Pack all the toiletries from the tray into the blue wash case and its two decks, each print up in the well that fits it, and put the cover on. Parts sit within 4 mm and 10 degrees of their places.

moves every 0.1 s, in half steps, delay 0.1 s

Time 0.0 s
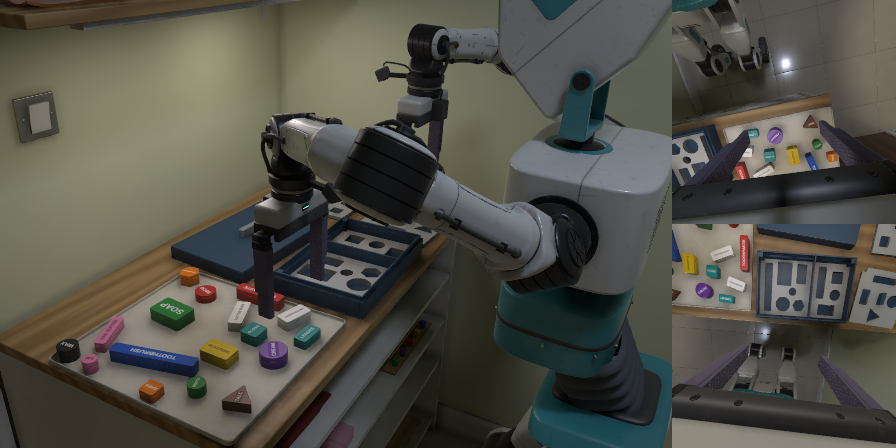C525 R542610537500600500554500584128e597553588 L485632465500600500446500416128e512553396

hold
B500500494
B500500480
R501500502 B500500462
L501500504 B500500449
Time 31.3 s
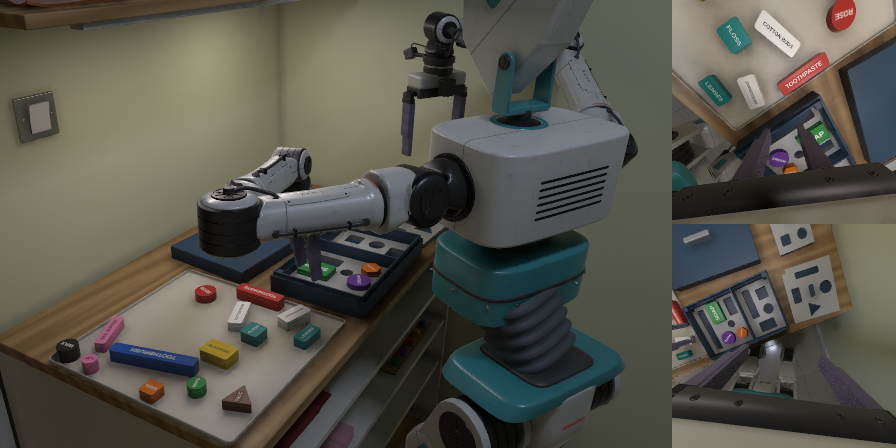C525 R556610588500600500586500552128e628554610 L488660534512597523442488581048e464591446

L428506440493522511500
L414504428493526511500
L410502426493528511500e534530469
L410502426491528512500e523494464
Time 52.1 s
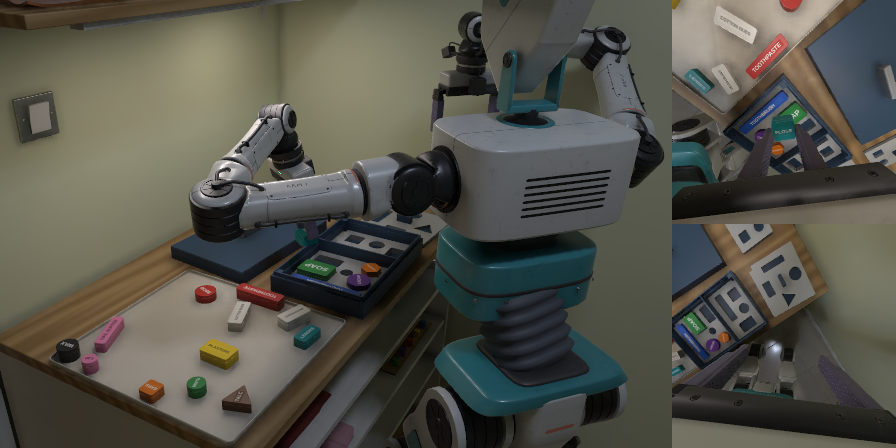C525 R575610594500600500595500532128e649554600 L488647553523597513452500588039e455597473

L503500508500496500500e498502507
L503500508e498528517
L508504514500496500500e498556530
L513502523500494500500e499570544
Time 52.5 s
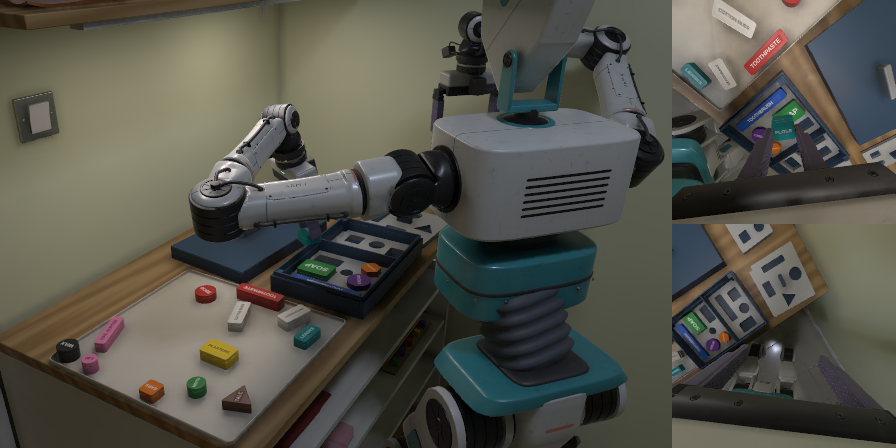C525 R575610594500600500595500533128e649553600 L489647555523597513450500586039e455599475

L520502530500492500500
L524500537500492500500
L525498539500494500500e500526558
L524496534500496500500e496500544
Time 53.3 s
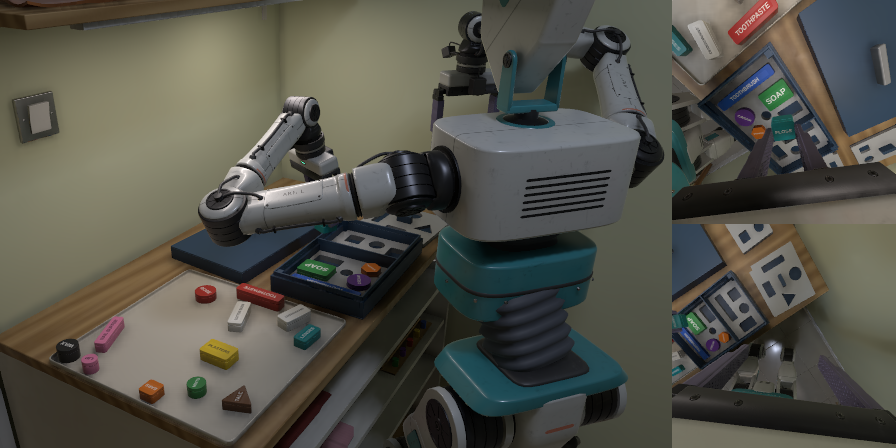C525 R575610594500600500595500532128e649554600 L499646570521597515443500582039e454611498

L512492519e497478515
L508494517500498500500e498478517
L507494515500498500500e497480512
L504494512502496499500e499484508
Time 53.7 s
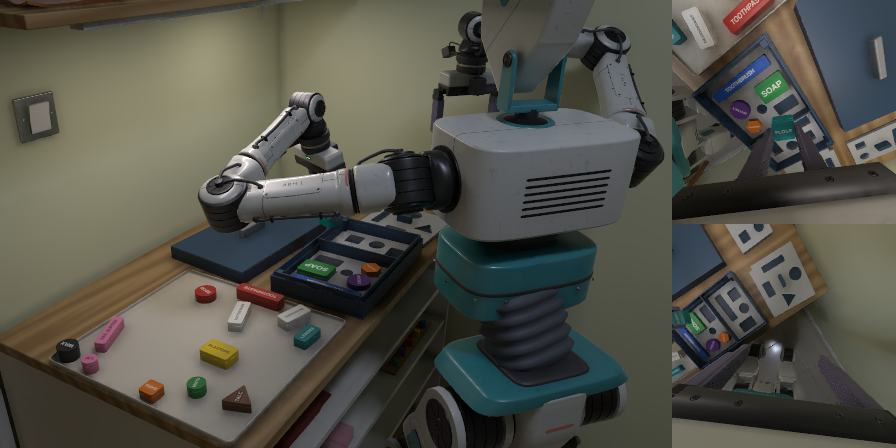C525 R575610594500600500595500532128e649554600 L501644573521597515441500581039e453606502

L503494510e499486506
L502496506e501486507
L502496506e501490507
L501498504500498500500e500494503
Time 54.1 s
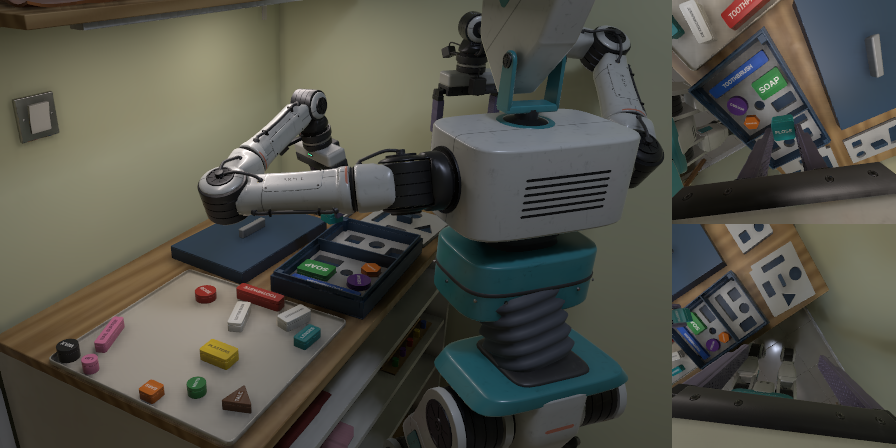C525 R575610594500600500595500532128e649554600 L502644575521597516440500580039e453604502

hold
hold
hold
L506504511500496500500
L511510524500490500500
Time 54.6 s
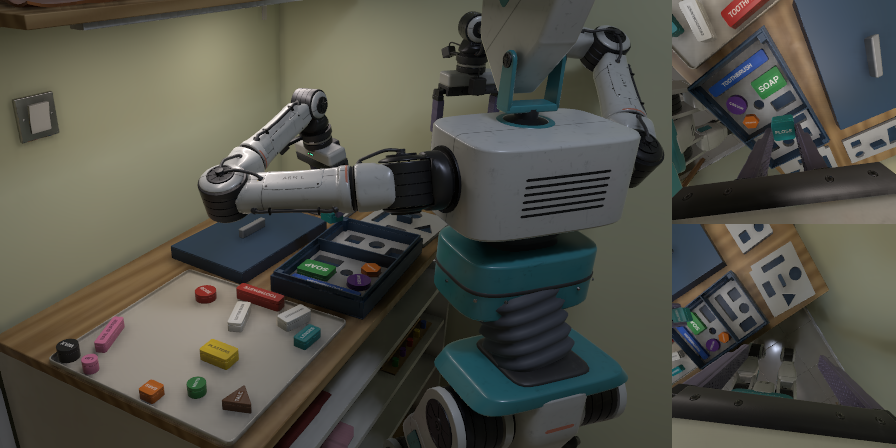C525 R575610594500600500595500532128e649553600 L502643575521596516439500580039e453603503

L521522547501482502500
L531532567501476502500
L537538580500470500500
L538540585500468500500
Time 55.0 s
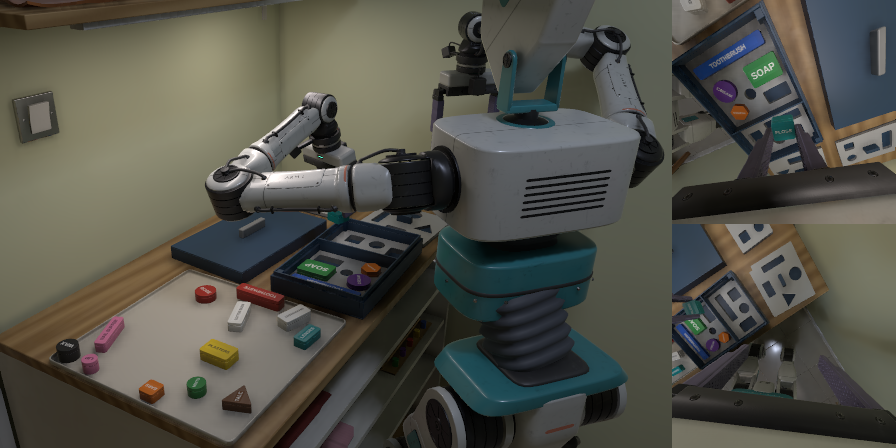C525 R575610594500600500595500532128e649553600 L507648585518597518430500571039e456607513

L537542580501468502500
L531542570503470500500
L520536545503480500500
L509528521501488502500
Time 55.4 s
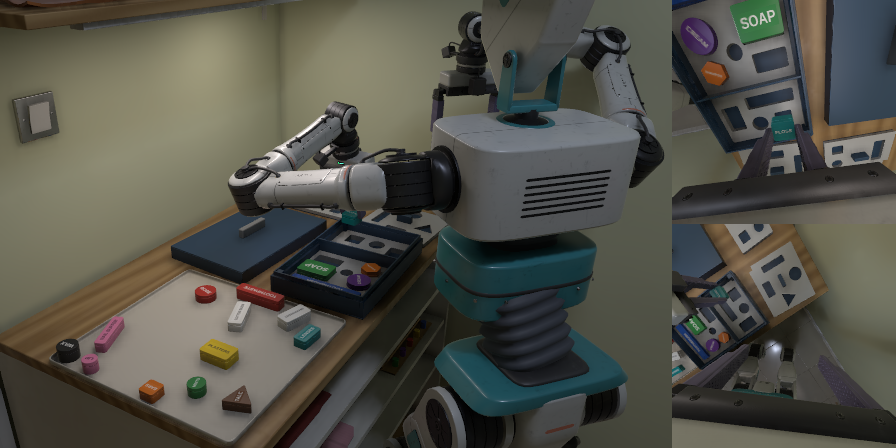C525 R575610594500600500595500532128e649553600 L515657602513597522415500552039e463612529

L502514506500494500500
L500504500
hold
hold
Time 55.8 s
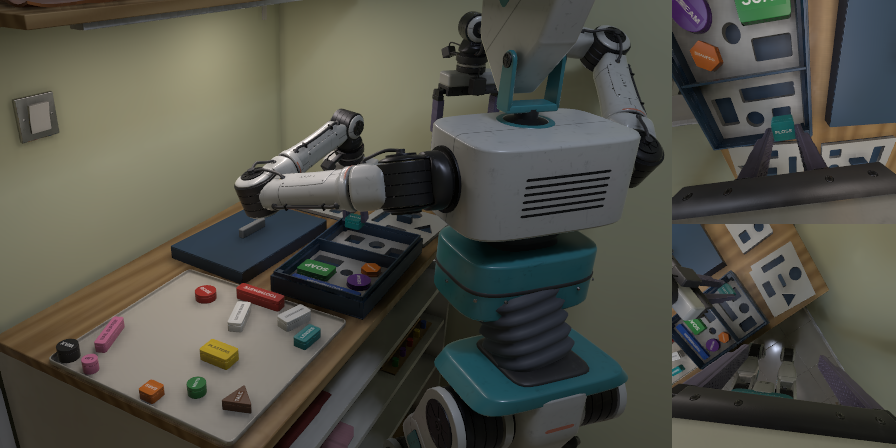C525 R575610594500600500595500532128e649553600 L516661605512597522412500547039e465614531

L500512500
L503524500502500499500
L503530500
L500532500
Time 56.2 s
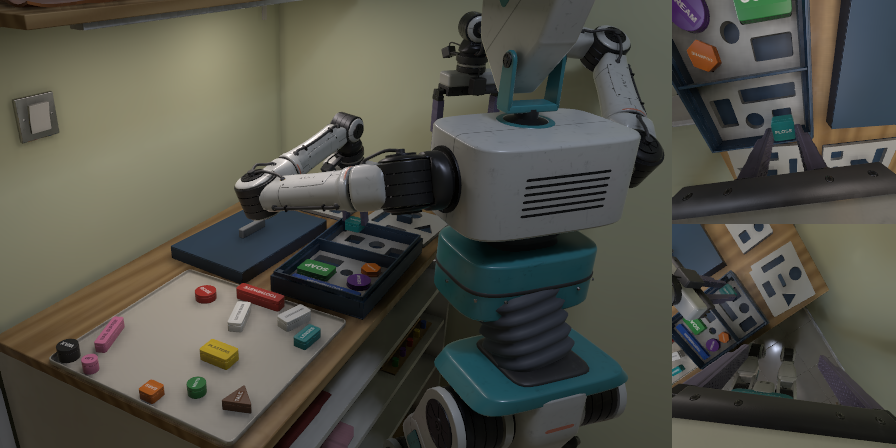C525 R575610594500600500595500532128e649554600 L516664605512597523412500547039e465616531

L498528501
L500524500
L500522500
L500520500
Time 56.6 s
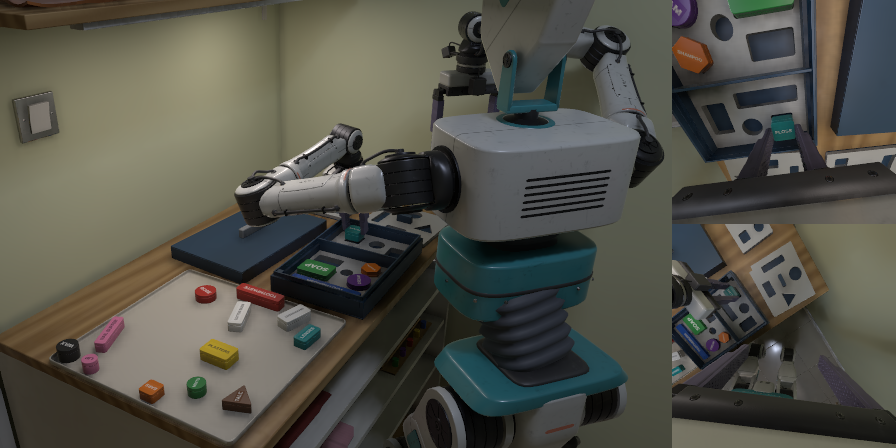C525 R575610594500600500595500532128e649554600 L516670605512597523412500547039e465618529

L500518500
L500514500
hold
hold
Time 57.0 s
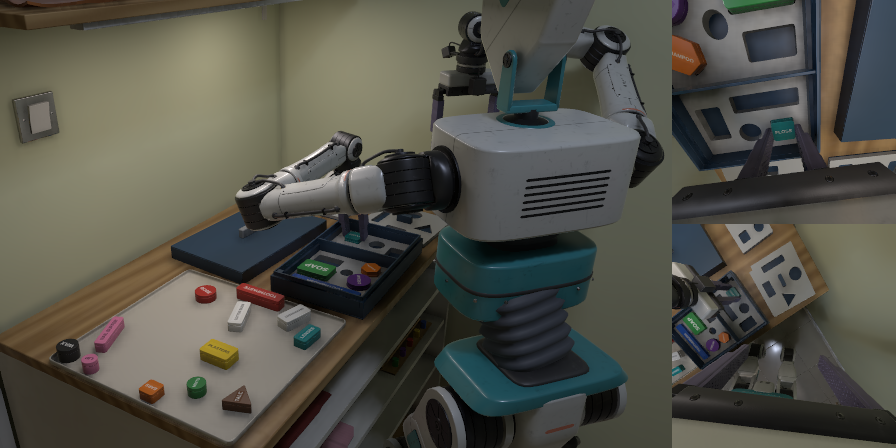C525 R575610594500600500595500532128e649554600 L516674605512597523412500547039e465620529

L500500500500500500514
hold
hold
hold
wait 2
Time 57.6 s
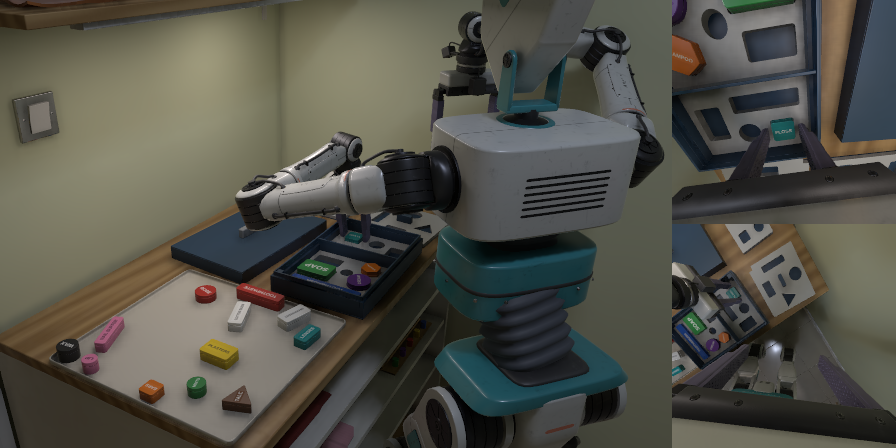C525 R575610594500600500595500532128e649554600 L516674605512597523412500547053e465620529

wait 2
L500486500
L500470500e495478506
L498448497498502501500e493472508
L489436489498504501500
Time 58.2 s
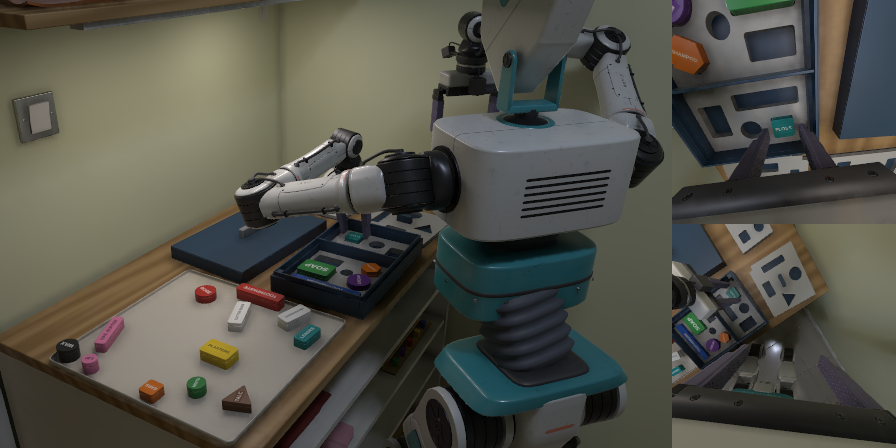C525 R575610594500600500595500532128e649554600 L516671605512596523412500547053e465618529

L465450469498508504500
L440474445498510507500
L424490432498512507500
L418498427495514506500
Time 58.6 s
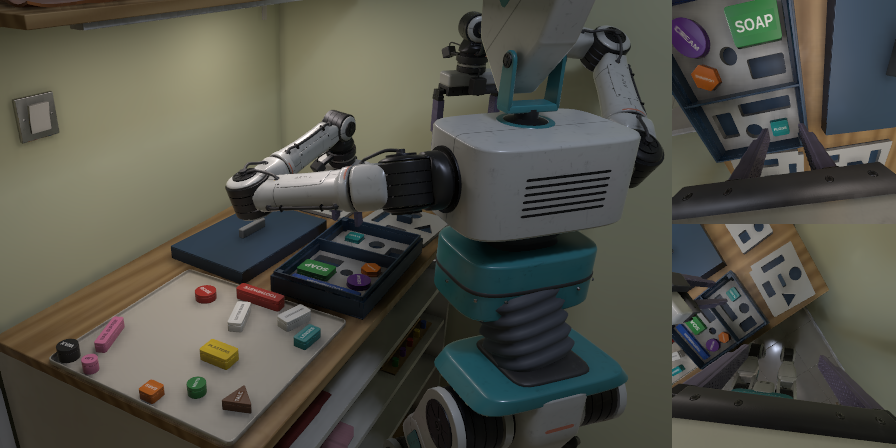C525 R575610594500600500595500532128e649554600 L506660597510597521415497553053e458611518

L417500425495514506500
L418502427496514508500
L418502427496514508500
L418500427495514506500
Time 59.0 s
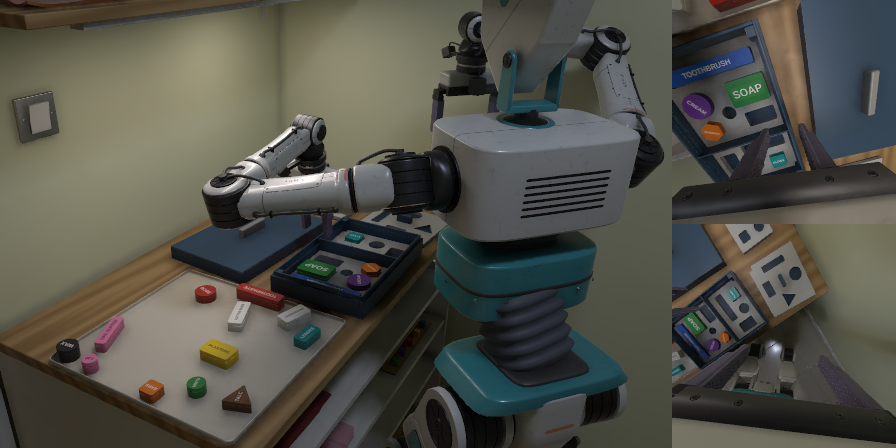C525 R575610594500600500595500532128e649554600 L488660580507598518422494562053e453605497

L420500426495514506500
L417500425495514506500
L417500425495514506500
L418500427495514506500
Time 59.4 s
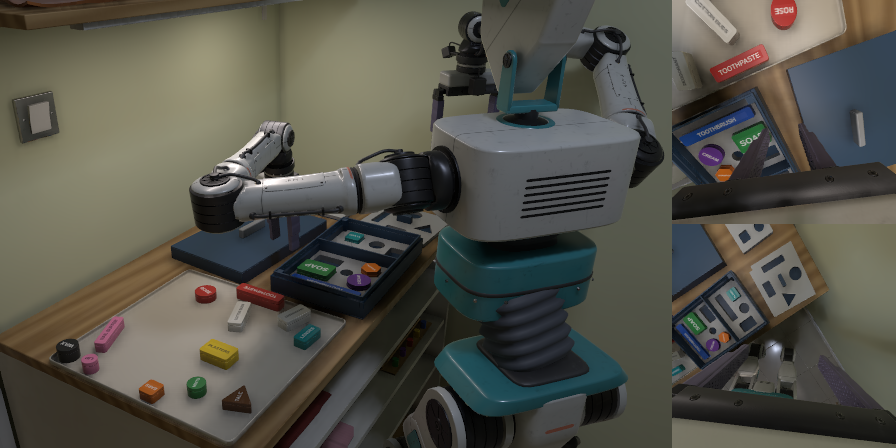C525 R575610594500600500595500532128e649554600 L471660566504599515429492570053e453599482

L418500427495514506500
L418502427495514506500
L418500427495514506500
L417500425495514506500e524474449
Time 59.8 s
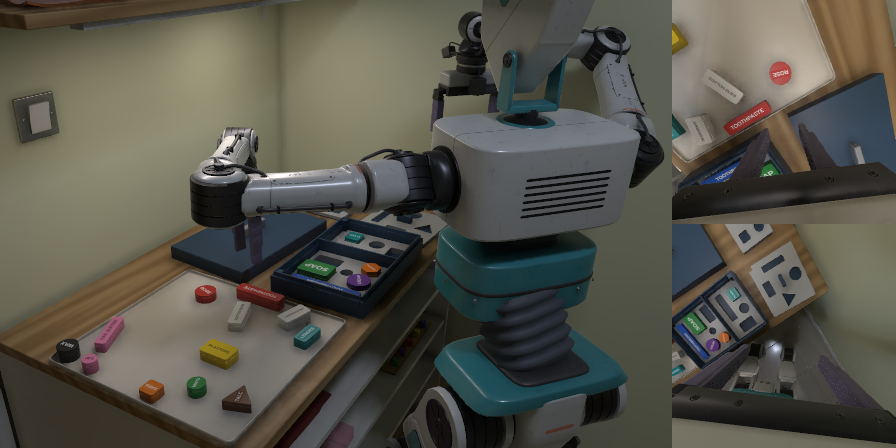C525 R575610594500600500595500532128e649554600 L453660550501599511437492577053e457589467

L418500427495514506500
L418500427495514506500
L418500424495514506500
L418500427495514506500
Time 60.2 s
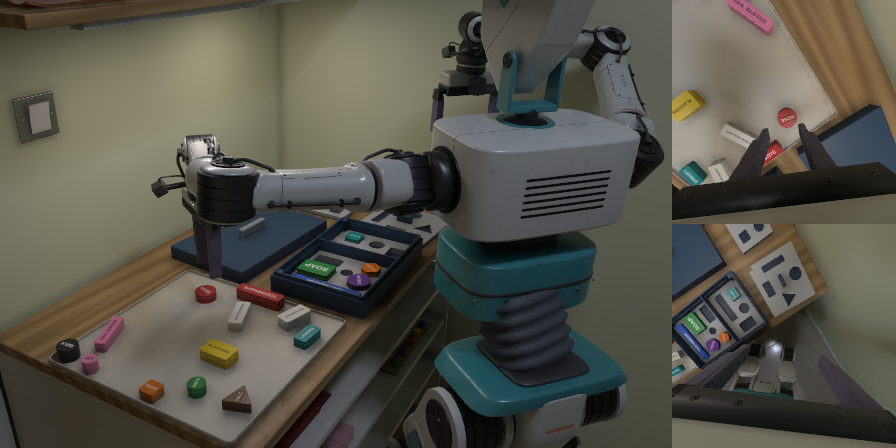C525 R575610594500600500595500532128e649554600 L434660533498600508446492584053e462584458

L418500427495514506500
L418500427495514506500
L417500425495516506500
L418500427492516506500
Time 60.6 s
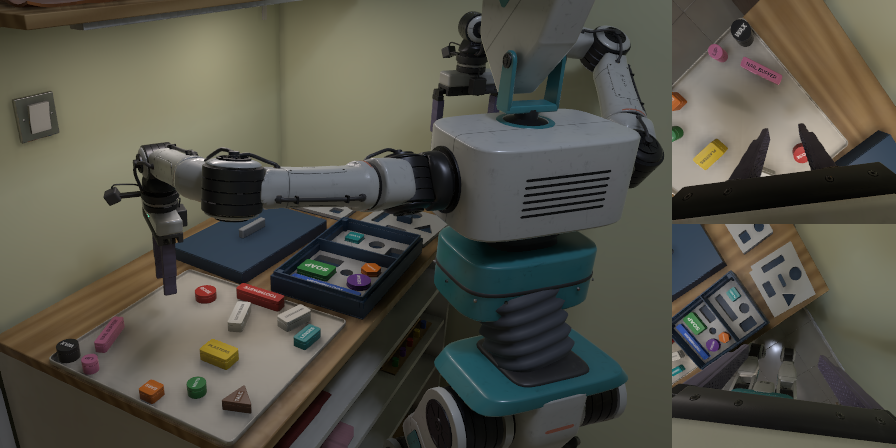C525 R575610594500600500595500532128e649554600 L415660517494600505456493589053e464581454

L418500427492514506500
L418502427494514505500
L418502427495514506500
L419508429493514508500
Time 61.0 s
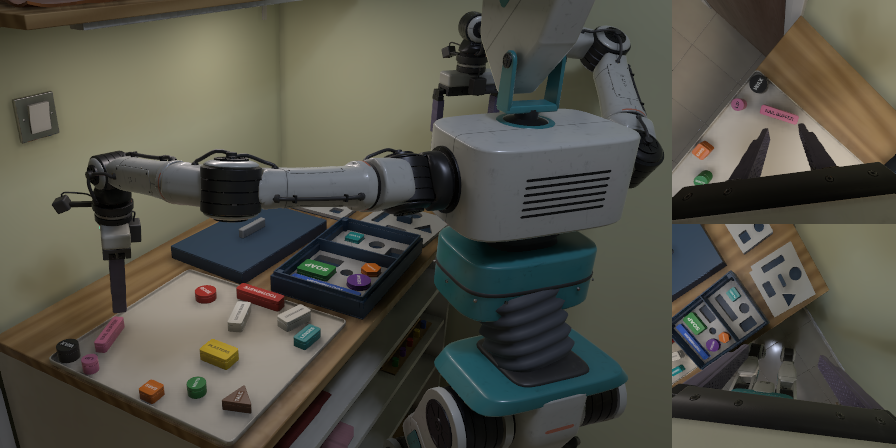C525 R575610594500600500595500532128e649554600 L397660501491600502466495594053e463583456

L427522435492514506500
L438536447494512505500
L461540467495508504500
L483532488497506502500
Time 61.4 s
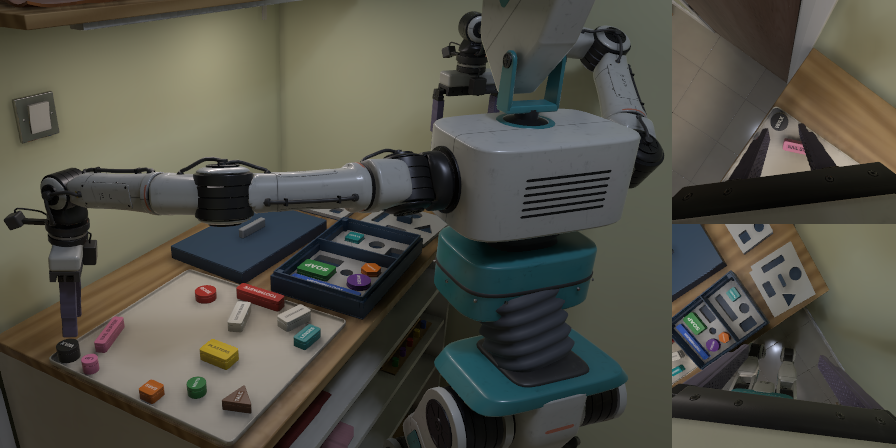C525 R575610594500600500595500532128e649554600 L379666485488599499477499597053e458589464

L494518499
hold
hold
hold
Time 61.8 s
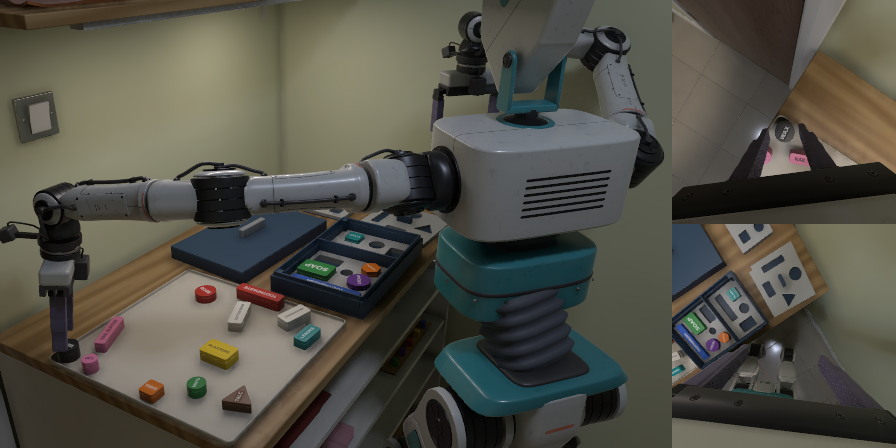C525 R575610594500600500595500532128e649554600 L378669485487599498479499598053e458590465

L503510500498500501500
L504520502
L504522502500500503500
L503520500
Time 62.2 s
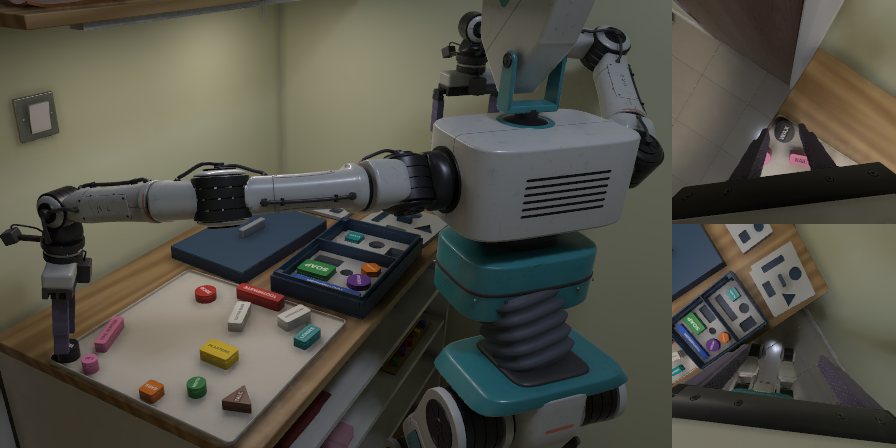C525 R575610594500600500595500532128e649554600 L379672485486599497479500598053e458589465

L500514500
L498510501
L500504500
hold
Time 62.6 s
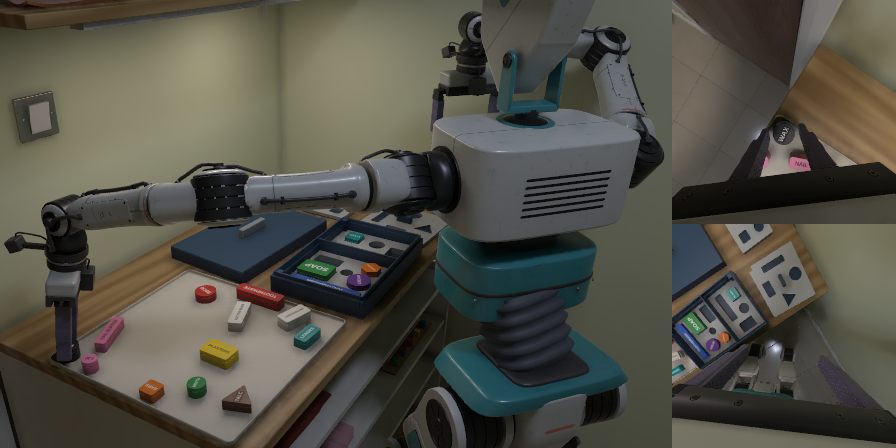C525 R575610594500600500595500532128e649554600 L379675485486599497479500598053e458590465

hold
hold
L500500500500500500481
hold
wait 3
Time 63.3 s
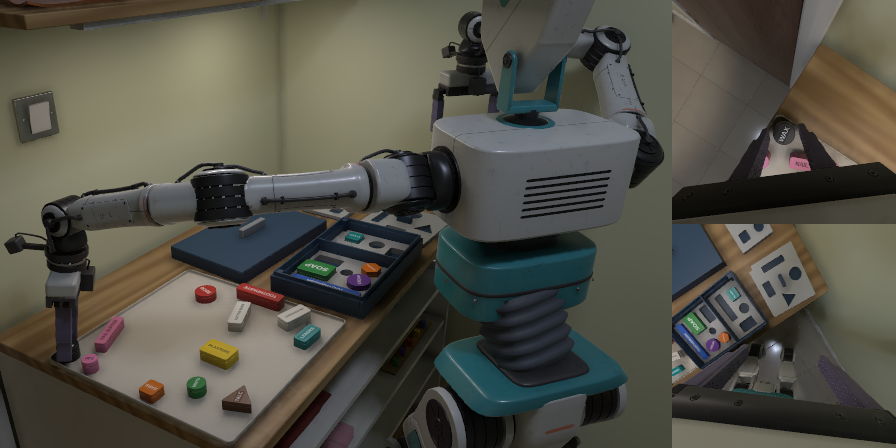C525 R575610594500600500595500532128e649554600 L379675485485599497479500598053e458589465

hold
hold
hold
L500486500500500500504
L502468503
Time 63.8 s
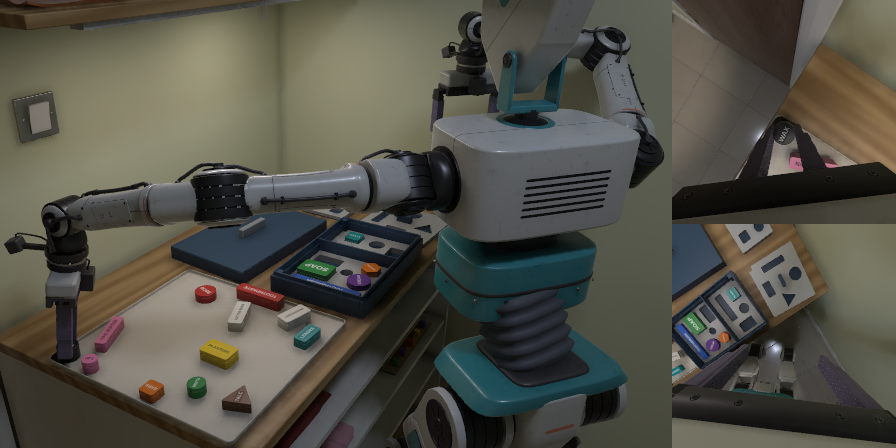C525 R575610594500600500595500532128e649554600 L379674485485599497479500598037e458589464

L515446513
L532432525
L555440541e522476460
L574458556500498497500e525478463
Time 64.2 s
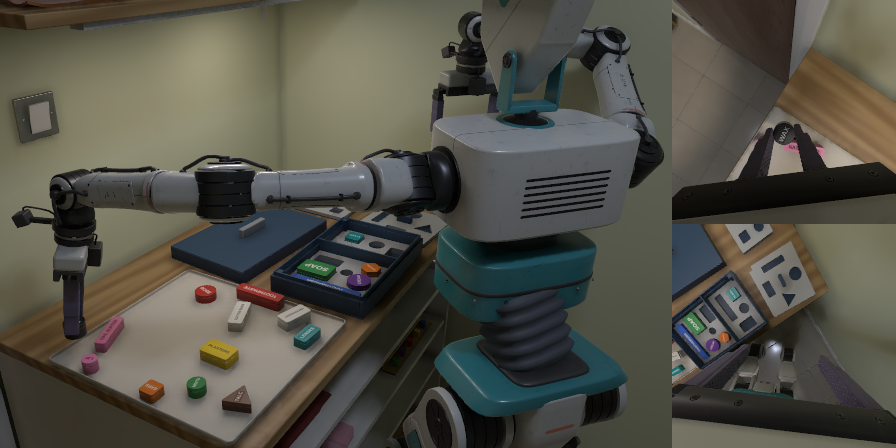C525 R575610594500600500595500532128e649553600 L386661490485599497479500598037e462584458

L585478563
L589492565
L587498567
L587500567502498499500
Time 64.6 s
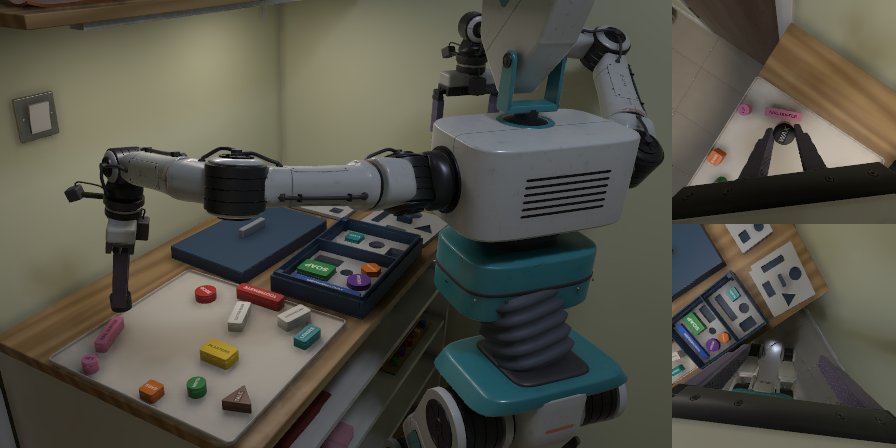C525 R575610594500600500595500532128e649554600 L405658505485599497478500598037e466579452

L588502568
L588502568
L588502568500498497500
L587502567
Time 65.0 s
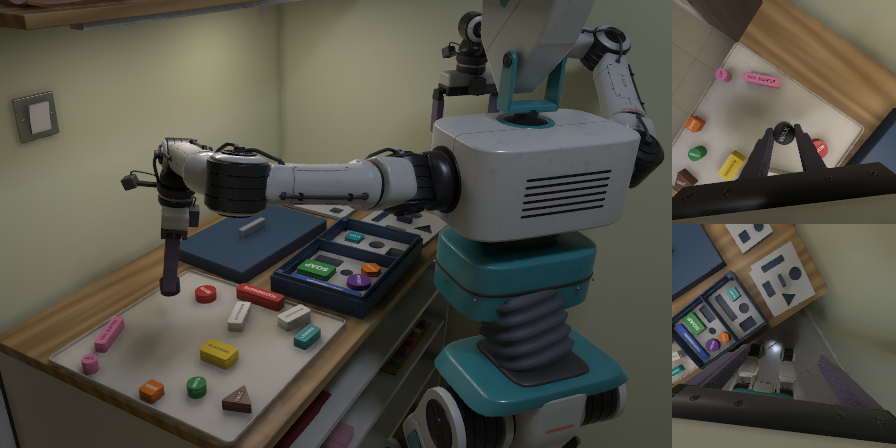C525 R575610594500600500595500532128e649554600 L422658517485599497477500597037e466579453

L587502567
L587500567
L587500567
L586500565499498498500
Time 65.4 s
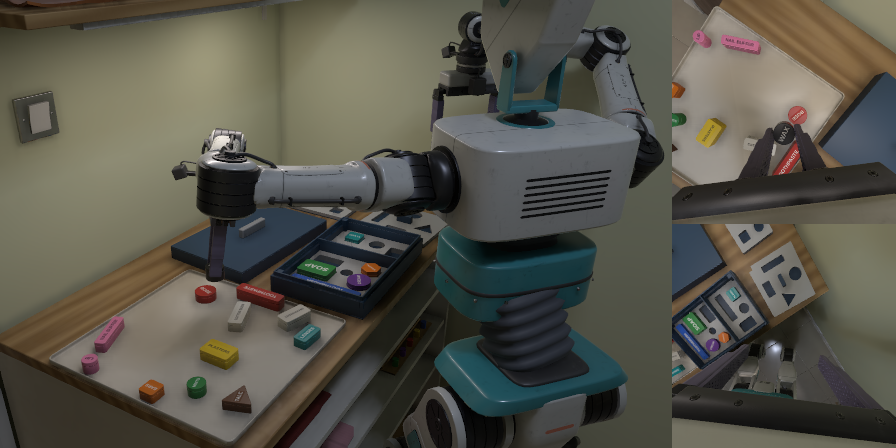C525 R575610594500600500595500532128e649554600 L442658532485599497476500597037e462582459

L586502565
L586502568
L586500568502498499500
L587500567e483554599
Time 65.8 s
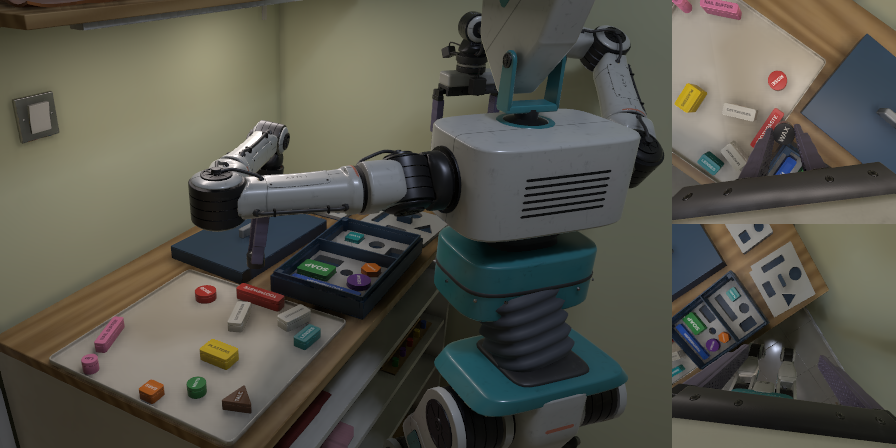C525 R575610594500600500595500532128e649554600 L462658547486599496475500597037e455594474

L587500567
L586500568500498500500
L587502567e508528615
L587500567e513500611
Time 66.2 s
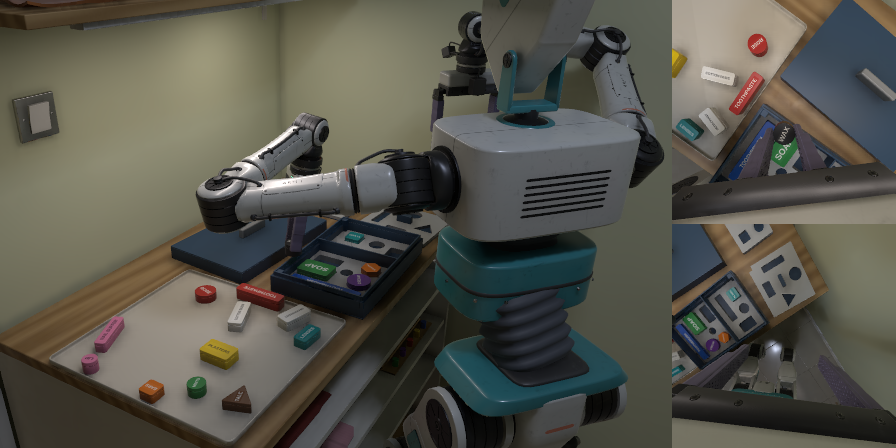C525 R575610594500600500595500532128e649553600 L481658561486599496474500596037e453606497

L587498567e518486605
L589500565e527476603
L589500565502498499500e536464601
L587500567e542460597
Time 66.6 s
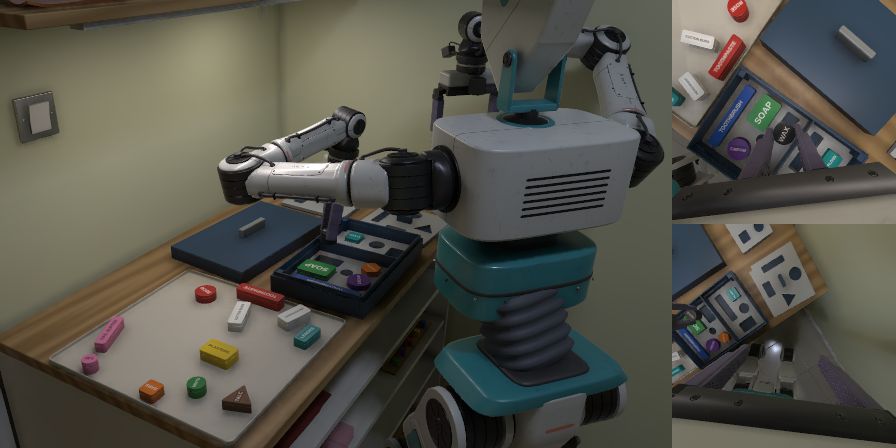C525 R575610594500600500595500532128e649553600 L501658576485599496473500596037e458604522

L586500565e551470592
L584500566e555468584
L581504561502498499500e560474577
L573508555
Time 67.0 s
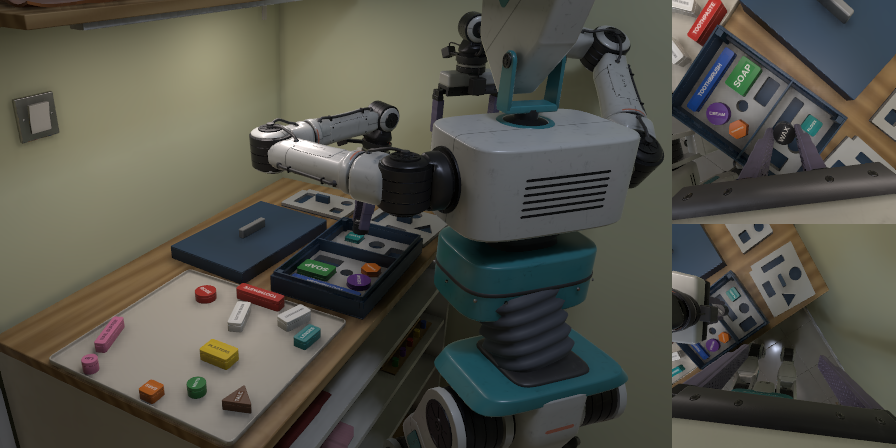C525 R575610594500600500595500532128e649554599 L522658592485599495472500596037e474594548

L549514538
L522520518
L506514505
L503506500
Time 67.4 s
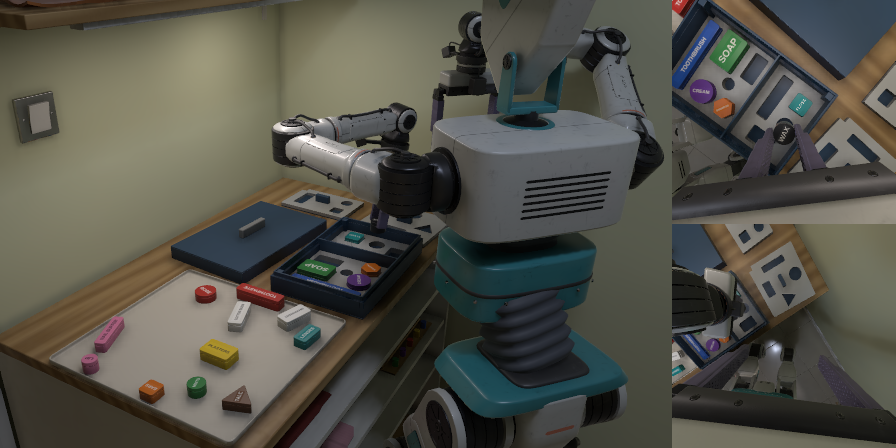C525 R575610594500600500595500533128e649554599 L529661597486599496472500596037e480596553

hold
hold
L497512500499500498500
L494524499
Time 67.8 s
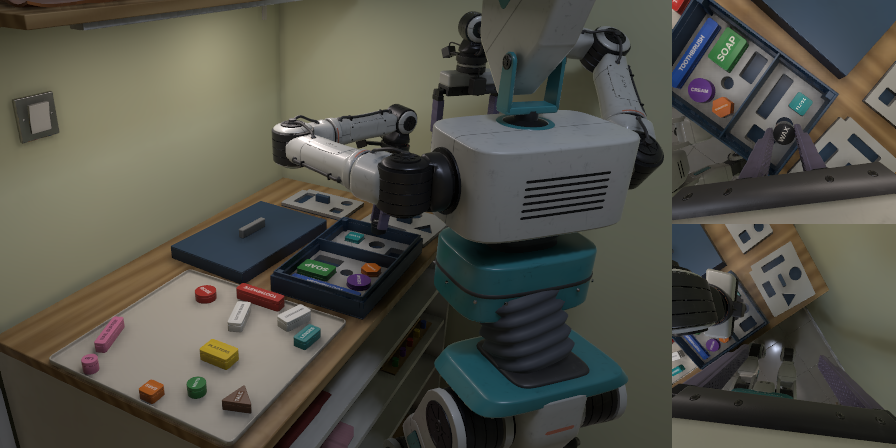C525 R575610594500600500595500532128e649554599 L530662597486599496472500596037e480596553

L494530499
L499530498502502499500
L502528499
L500522500
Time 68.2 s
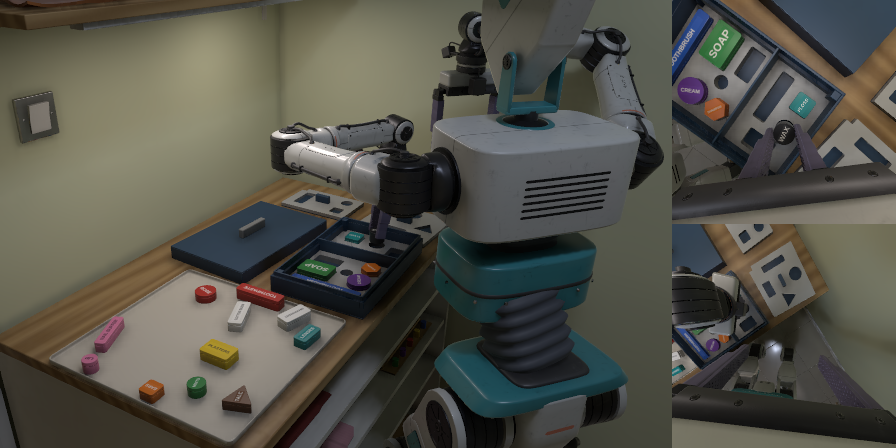C525 R575610594500600500595500532128e649554599 L529669597487599496473500596037e479600553

L500520500
L500520500
L500518500
L500514500
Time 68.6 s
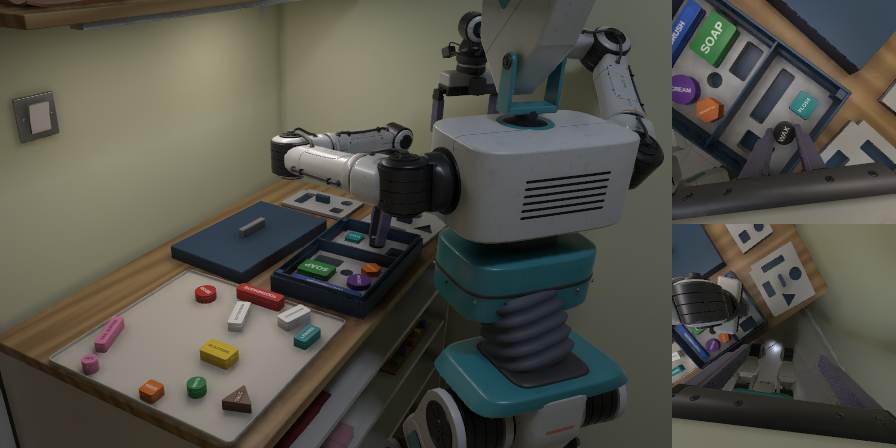C525 R575610594500600500595500532128e649554599 L529674597487599496473500596037e479603552

hold
hold
hold
hold
L500502500500500500510
L500502500500500500509
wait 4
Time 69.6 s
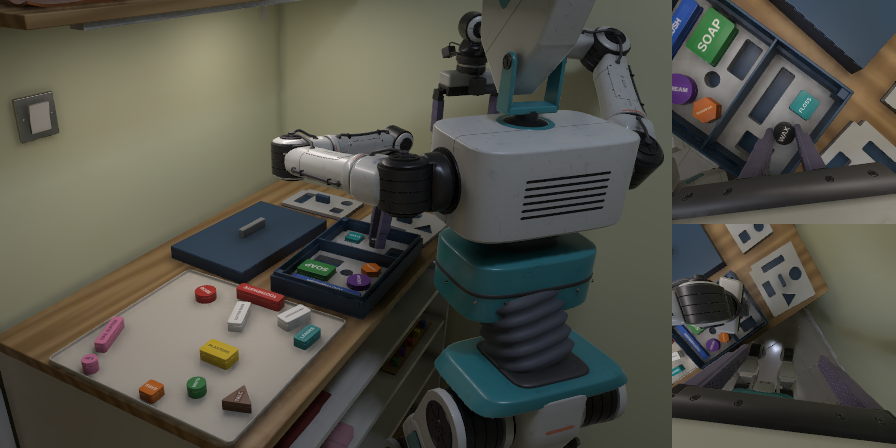C525 R575610594500600500595500532128e649554599 L529674597487599496473500596037e479603552

hold
hold
hold
hold
L500486500
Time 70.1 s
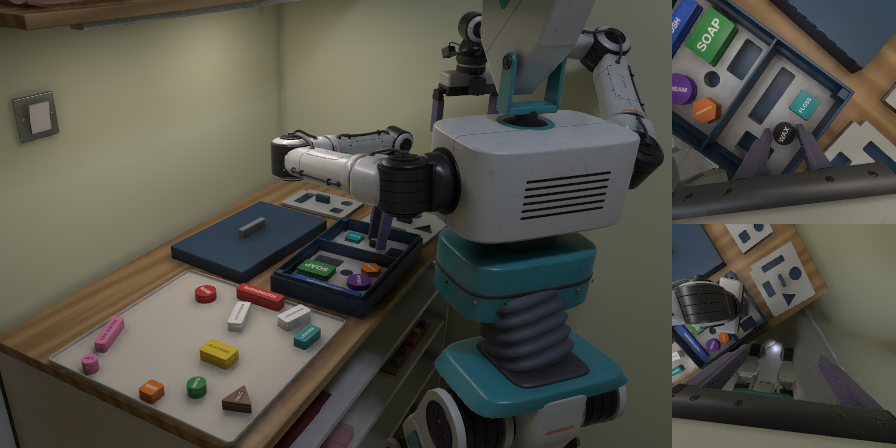C525 R575610594500600500595500532128e649554599 L529675597487599496473500596046e479603552

L500470500
L499450498
L492438493
L469448473
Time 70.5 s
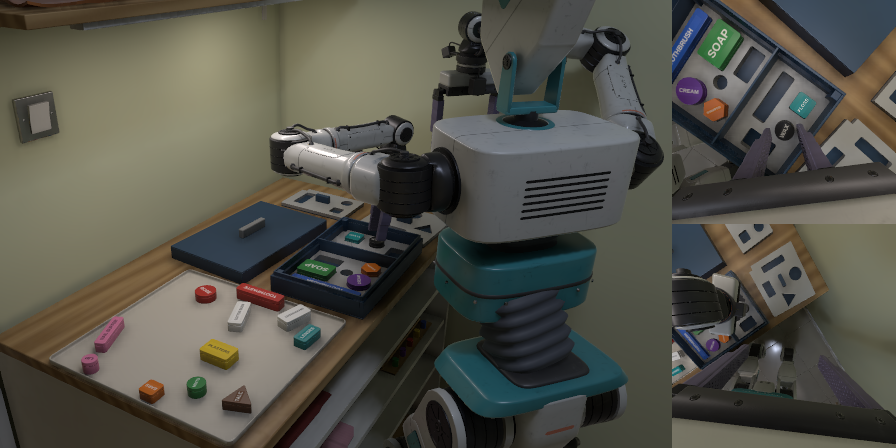C525 R575610594500600500595500532128e649554599 L529666596487599496473500596046e479600552

L445468452499500498500e450482448
L431486437500500497500e438490427
L424498432500500497500e434492412
L423502430
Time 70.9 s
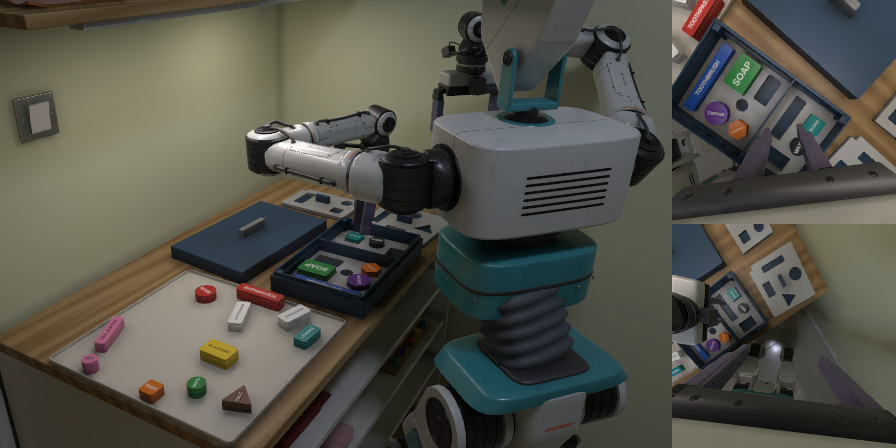C525 R575610594500600500595500532128e649554600 L514660583489599497473499596046e465596536

L423500430499500498500
L423498430
L424500428499500498500
L422500429
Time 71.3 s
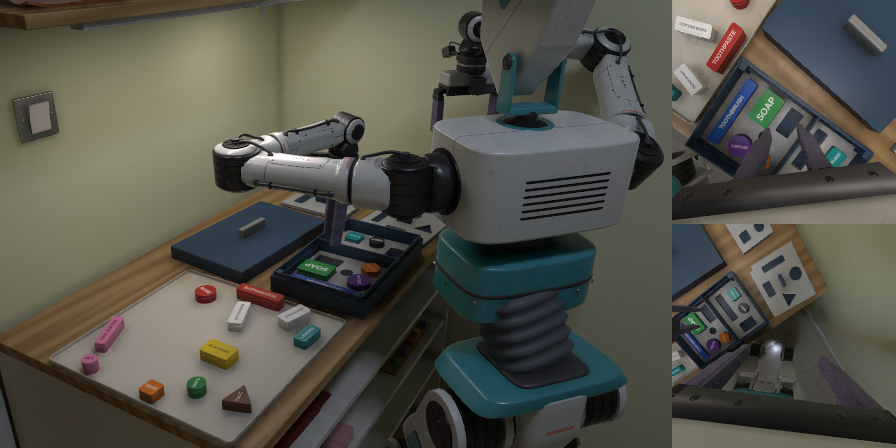C525 R575610594500600500595500533128e649554599 L496660568490599498473500596046e454596512

L423502430499502498500
L423500430
L422500429499500498500e505488385
L422500429500500497500
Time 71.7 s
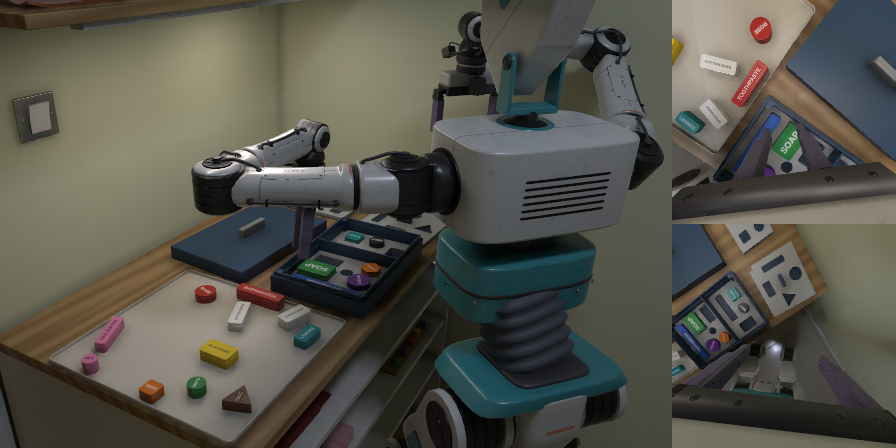C525 R575610594500600500595500533128e649554599 L481660554491600498474500596046e452596492

L423500430
L423500430
L423500430499500498500
L423500430
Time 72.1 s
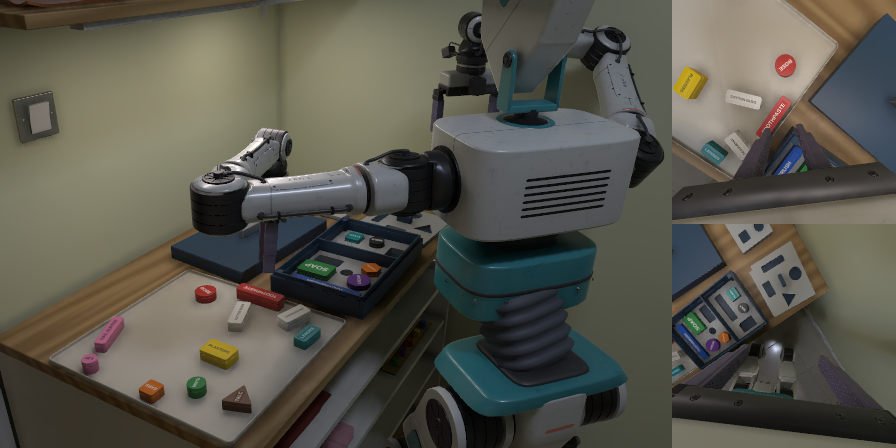C525 R575610594500600500595500532128e649554600 L461660537494600498474500596046e459593463

L422500429500500500500e534500430
L422500429502500499500
L423500430
L423500430499502498500
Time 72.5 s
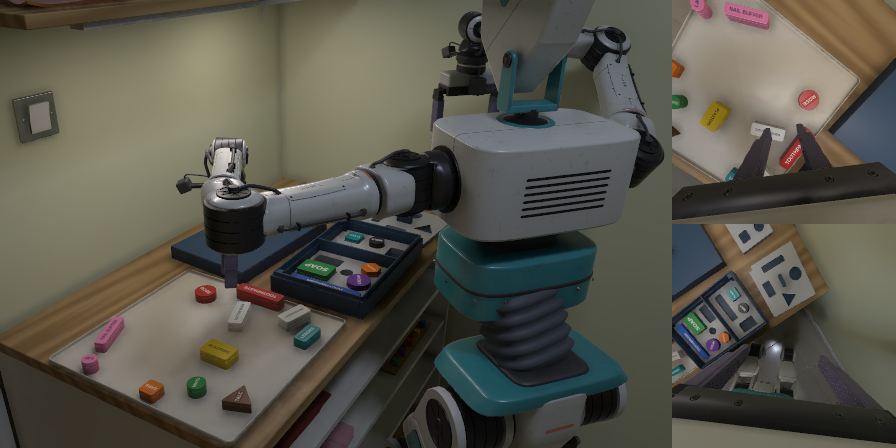C525 R575610594500600500595500532128e649554600 L446660523495600499474500596046e465592452

L423500430
L423500430500500500500e517502479
L423500430500500500500e512506486
L423500430
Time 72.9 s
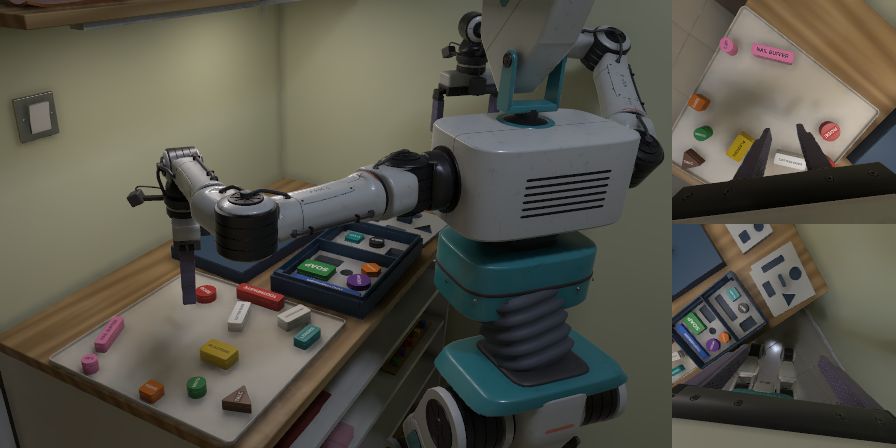C525 R575610594500600500595500532128e649554600 L426660506497600499474500597046e470592444

L422500429500500500500
L422500429500502497500
L422500432
L423504433
